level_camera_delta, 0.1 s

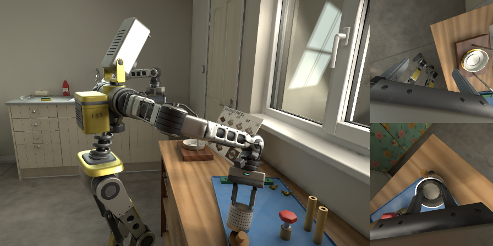R 192 438 660, -19 89 -42, -92 0 39, 43. L -182 266 1513, 0 100 0, 94 0 -33, 110. Base. Camera 546, 1 24 97, 100 -3 0

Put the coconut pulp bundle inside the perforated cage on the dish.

R499500505499500500503 L500500500 B500500500
